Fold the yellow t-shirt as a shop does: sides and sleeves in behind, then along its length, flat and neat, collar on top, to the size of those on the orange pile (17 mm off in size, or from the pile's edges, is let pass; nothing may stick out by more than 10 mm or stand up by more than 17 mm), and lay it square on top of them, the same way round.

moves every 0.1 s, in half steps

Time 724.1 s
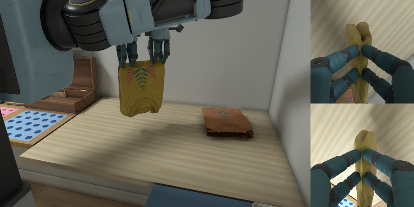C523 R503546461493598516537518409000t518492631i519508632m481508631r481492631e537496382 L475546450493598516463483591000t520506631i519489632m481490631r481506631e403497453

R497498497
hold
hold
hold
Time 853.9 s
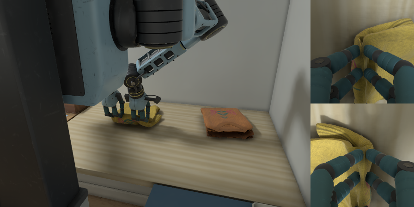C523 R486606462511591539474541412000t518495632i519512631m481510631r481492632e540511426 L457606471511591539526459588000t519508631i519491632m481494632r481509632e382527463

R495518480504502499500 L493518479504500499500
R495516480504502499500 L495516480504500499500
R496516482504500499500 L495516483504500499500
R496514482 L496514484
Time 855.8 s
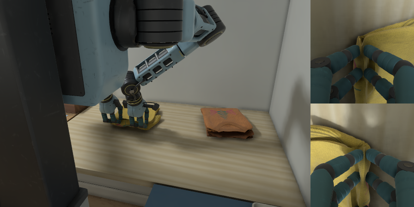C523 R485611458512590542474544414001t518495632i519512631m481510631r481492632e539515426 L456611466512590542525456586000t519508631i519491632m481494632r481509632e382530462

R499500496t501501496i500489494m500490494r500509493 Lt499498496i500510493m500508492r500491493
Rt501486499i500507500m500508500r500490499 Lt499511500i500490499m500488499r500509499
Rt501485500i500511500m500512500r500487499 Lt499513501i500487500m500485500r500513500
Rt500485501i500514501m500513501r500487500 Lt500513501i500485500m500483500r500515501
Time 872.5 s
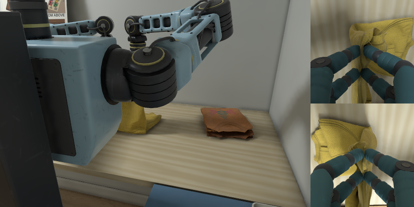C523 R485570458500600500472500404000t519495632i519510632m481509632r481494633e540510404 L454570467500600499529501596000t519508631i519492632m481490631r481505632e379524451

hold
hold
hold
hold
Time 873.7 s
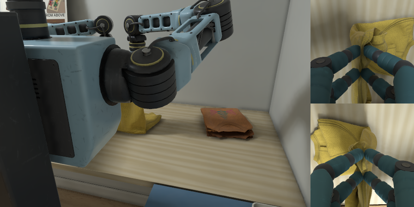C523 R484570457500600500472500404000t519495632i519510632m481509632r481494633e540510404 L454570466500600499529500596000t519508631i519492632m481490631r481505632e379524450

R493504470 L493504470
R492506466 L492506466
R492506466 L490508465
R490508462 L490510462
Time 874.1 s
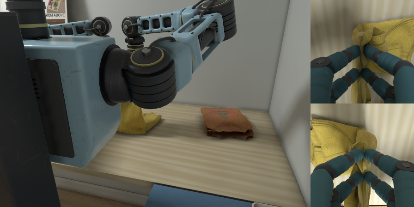C523 R483571453500600500472500404000t519495632i519510632m481509632r481494633e542510402 L453571462500600500528500596000t519508631i519492632m481490631r481505632e377525450

R489510460 L491510459
R489514455 L489512455
R488516450 L488516450
R486518446 L485520448
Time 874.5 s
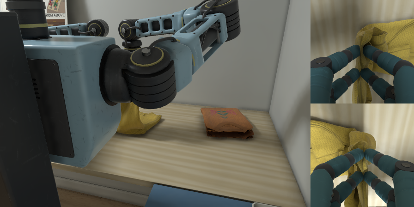C523 R481573445500600500472500404000t519495632i519510632m481509632r481494633e544510401 L451573454500600500528500596000t519508631i519492632m481490631r481505632e374525450

R485522445500500500500 L485522445501500501500
R484526443 L485526442503500500500
R484532440501500499500 L484530440
R484536438503500500500 L482536439503500500500
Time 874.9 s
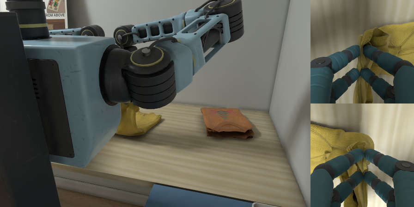C523 R478578435500600501472501404000t519495632i519510632m481509632r481494633e545511399 L448578444500600502528498596000t519508631i519492632m481490631r481505632e372527450

R482542436504500499500 L482544436503500500500
R482548436e496502504 L482548436504500499500
R482552439504500499500 L484552438
R484554440 L484554440503500497500
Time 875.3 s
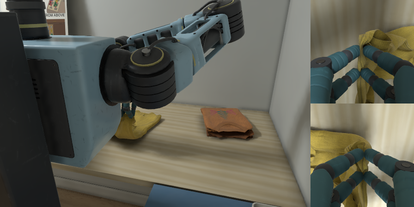C523 R475586425501600504472504404000t519495632i519510632m481509632r481494633e545511400 L445586434501600504528496596000t519508631i519492632m481490631r481505632e370530450

R482554442504500499500 L484554443504500499500
R484552443 L484552443
R486550446504500499500 L485550448504500499500
R488550450 L486550449
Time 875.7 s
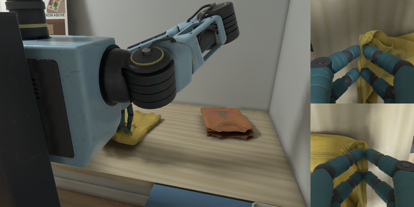C523 R472595415502600506471506404000t519495632i519510632m481509632r481494633e542513403 L442595424502600506528493596000t519508631i519492632m481490631r481505632e371535450

R489548455503498500500 L488548456e510518502
R488546459503500500500 L489546457503500500500e514522503
R488540462503500500500 L490542462e514520503
R489536463503500500500 L490538465
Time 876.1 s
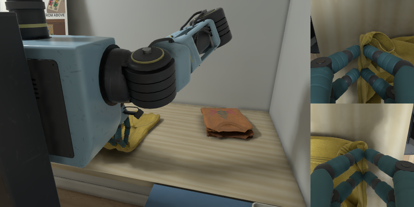C523 R470604408502600508472508404000t519495632i519510632m481509632r481494633e538517407 L440604417502600508528492596000t519508631i519492632m481490631r481505632e374539450

R492532466 L490532467501500499500
R492530469501500499500 L490528470
R493526473501500499500 L492526472501500499500
R493524476 L495522474503500500500
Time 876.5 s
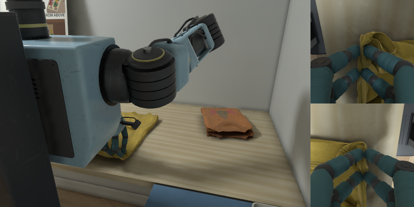C523 R469609404503600509472509404000t519495632i519510632m481509632r481494633e534520411 L439609413503600509528491596000t519508631i519492632m481490631r481505632e375542450

R495522477503500500500 L495522477
R493518479 L496518479
R496512484 L496514484
hold
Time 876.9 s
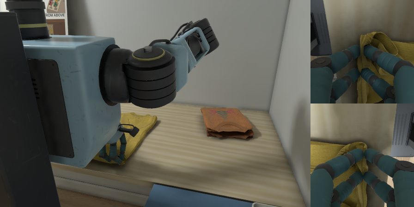C523 R468613400503599510472511405000t519495632i519510632m481509632r481494633e532523413 L438613409502599510528490595000t519508631i519492632m481490631r481505632e378545450

hold
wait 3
L500498500501500499500
R501500499
hold
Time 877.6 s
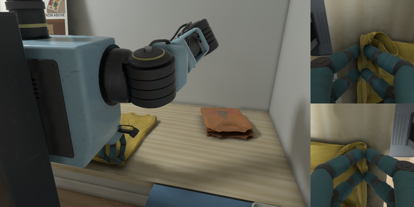C523 R468613400503599510472511405000t519495632i519510632m481509632r481494633e532524413 L438613409503599510528489595000t519508631i519492632m481490631r481505632e378545450

L500500497
hold
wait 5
R499502496497500500500 L497500494496500501500
R497504491493500501500 L497502491493500501500
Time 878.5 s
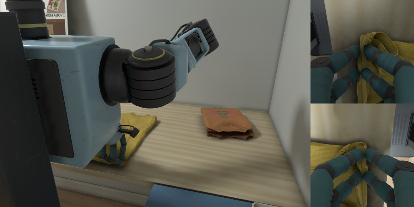C523 R468613400503599510472511405000t519495632i519510632m481509632r481494633e532524413 L438613409503599510528489595000t519508631i519492632m481490631r481505632e378545450

R496504490489500503500 L496504490489500503500
R497502491489500503500t500531478i500457465m500458464r500543462 L497504491489500503500m500542467r500460464
R499502493491500503500t500521486i500467477m500467476r500532475 L499502493491500503500t500478487i500534476m500532478r500469476
R499500493493500501500t500501496i500490493m500491493r500507492e506498497 L499500493493500501500t500497496i500509493m500510494r500494493
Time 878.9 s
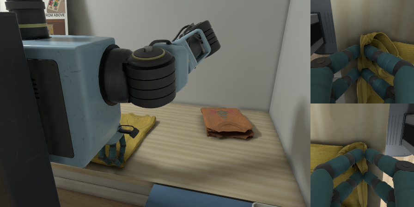C523 R468613398501600504472504404000t519495632i519510632m481509632r481494632e533525412 L437614407501600504528496596000t519508631i519492632m481490631r481505632e376546450

R500500494494500503500t500486499i500509499m500510498r500487498e504496496 L500500494494500503500t500511500i500490499m500492500r500513499
R499500496494500503500t500484500i500513500m500514500r500484499 L499500496494500503500t500513500i500486499m500488500r500516499
R499500496494500503500t500485501i500515501m500516501r500483500 L499500496494500503500t500514501i500484500m500485501r500517500
R497500494t500494501i500507501m500508501r500492501 L497500494496500501500t500506501i500492501m500492501r500508501
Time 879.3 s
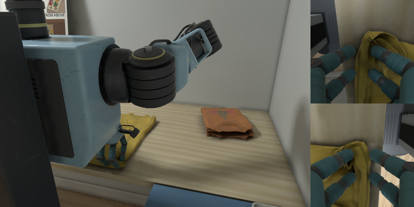C523 R467614398500600500472500404024t519479631i519519631m481519631r481480630e534524412 L437614406500600500528500596024t519521631i519481631m481481631r481519630e376546449

R499500493494500500500t500499500m500502500r500498500 L499500493496500501500t500501500i500498500m500498500
R497502491494500500500t500501500m500499500 L497500491496500501500i500502500m500502500r500499500
R497502489493500501500t500501500r500501500 L497500489493500501500t500493498i500511497m500511497r500489497
R497500486494500503500 L496500487t500488496i500519494m500519494r500482494
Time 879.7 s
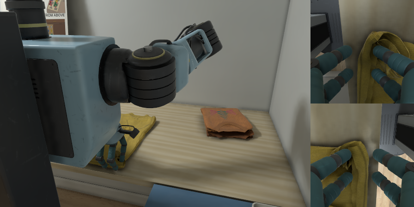C523 R467614396499600497472497404027t519478631i519522631m481522631r481478631e534525412 L436614405499600497528503596024t519520631i519481630m481481630r481520630e375546449

R496500484493500504500 L496500484493500501500t500501501i500498501m500498501r500501501
R496500482491500503500 L495500480491500503500t500505502
R495500480489500503500 L495500477489500503500r500510503
R493498479489500503500 L495500477489500503500i500495501
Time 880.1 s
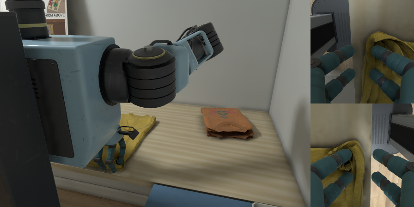C523 R466614394498600493472492404027t519479631i519522631m481521631r481479631e535526411 L436614403498600493528507596021t519520631i519482631m481482630r481518630e375547449

R493498476489500503500 L495498477489500503500
R493498476489500503500 L493498479489500503500
R495496477489500503500 L493496479489500503500
R495492480490500504500 L495492480489500503500
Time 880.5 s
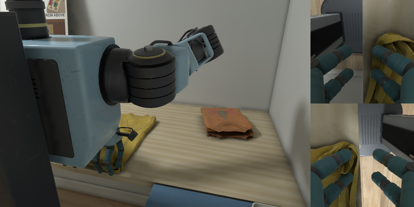C523 R465614390496599485472484405027t519479631i519522631m481521631r481479631e535527411 L434614399496599485528515595025t519521631i519479631m481479631r481521631e374549449

R496486484491500503500 L496486484490500504500
R497480491493500501500 L499478490
R501470501496500501500 L501470501496500501500
R504464516 L504464516
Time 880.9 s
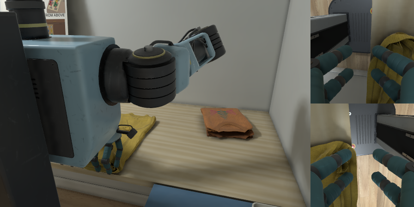C523 R465611388494598481472480406027t519479631i519522631m481521631r481479631e537527410 L434611397494598481528520594025t519521631i519479631m481479631r481521631e374548449

R510460535 L510460535500500500500e490464504
R515458552504500499500 L516458554504500499500e487462504
R522460577509500497500 L522460577510500499500
R526464587513500496500 L523464586513500496500
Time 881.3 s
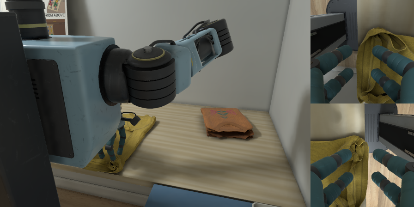C523 R467604395494598482472481406027t519479631i519522631m481521631r481479631e541522406 L436604403495598482528519594026t519521631i519479631m481479631r481521631e372542449

R519476568 L518476567
L510486535
L503496509503500500500
hold
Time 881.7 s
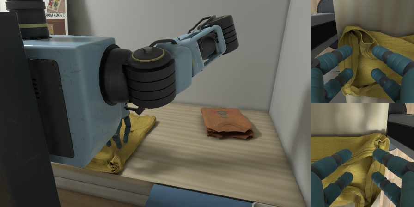C523 R470600405496599486472485405027t519479631i519522631m481521631r481479631e543520404 L439600414496599486528514595026t519521631i519479631m481479631r481521631e370539449

hold
hold
hold
R494500497503500500500 L499500499501500499500
R490500496506500503500 L499500499501500496500
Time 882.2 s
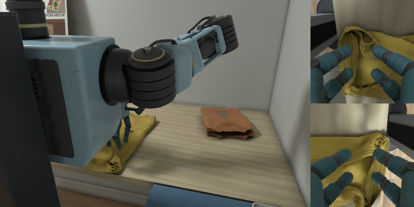C523 R470600405496599486472486405027t519479631i519522631m481521631r481479631e543520405 L439600414496599487528514595026t519521631i519479631m481479631r481521631e371539449

R486500497506500506500 L499500499501500493500
R484500496507500507500 L501500499501500493500
R482502496507502507500e497496503 L501502499501498493500
R480506494508502509500 L501504499502498490500
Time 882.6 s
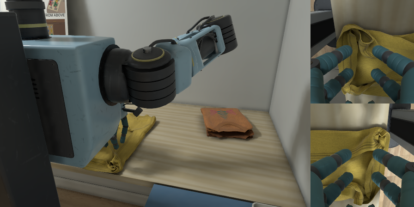C523 R467601405493599490473488405027t519479631i519522631m481521631r481479631e543520405 L439600414500599488529512595026t519521631i519479631m481479631r481521631e369539449

R480508494510502510500 L499506499502498487500
R479510493510502513500 L499508499503500486500
R483512494511502514500 L499510499503500486500
R487516496511500514500 L499512499503500486500
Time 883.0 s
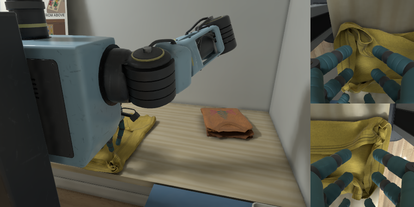C523 R464602405487599496472492404027t519479631i519522631m481521631r481479631e543521405 L439602414507599489528509595026t519521631i519479631m481479631r481521631e364541447

R494522497510500510500 L499514499503498486500
R497526497507500507500 L499514499503498486500
R500532497 L499518499
R500534497503500503500 L499524499501500493500
